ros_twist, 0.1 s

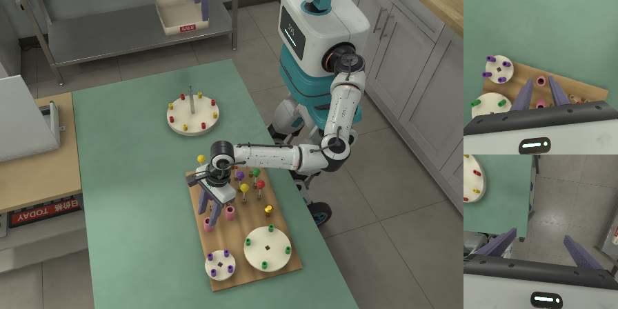R 370 -420 232, 0 0 -100, 0 -100 0, 128. L 580 466 91, 24 10 -97, 39 -92 0, 42. Base. Camera 676 1048 1148, -18 -59 -79, -96 29 0

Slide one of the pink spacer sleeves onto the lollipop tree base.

right_twist: {linear: {x: 0.000, y: 0.000, z: 0.000}, angular: {x: 0.00, y: 0.00, z: 0.00}}
right_gripper: {position: 0.128}
left_twist: {linear: {x: -0.004, y: 0.006, z: -0.057}, angular: {x: -0.02, y: -0.03, z: 0.01}}
left_gripper: {position: 0.042}
cmd_vel: {linear: {x: 0.000, y: 0.000}, angular: {z: 0.00}}
